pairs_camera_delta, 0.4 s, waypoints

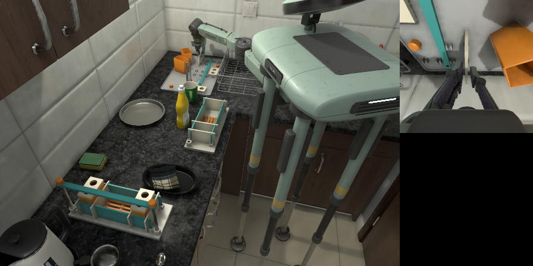R 7 -521 1875, 11 37 92, -97 -16 18, 16. Base. Camera 907, 0 -76 -65

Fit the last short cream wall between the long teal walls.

position x=-1 y=+8 z=+7 | base forward=+0 left=+0 turn_left=+0.0
